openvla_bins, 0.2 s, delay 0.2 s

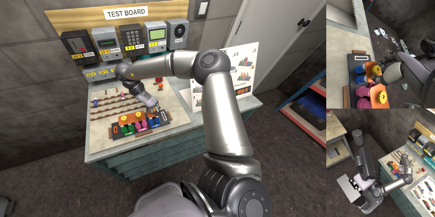R -53 8 549, -1 61 79, 86 41 -31, 27, tips 12 20 104, 20 60 106, 6 60 105, -9 34 55. Base. Head -25 52. Camera 1385, 0 -61 -79

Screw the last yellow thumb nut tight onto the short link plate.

128 127 128 128 77 61 88 128 128 128 128 128 128 128 128 128 128 128 128 128 128 128 128 128
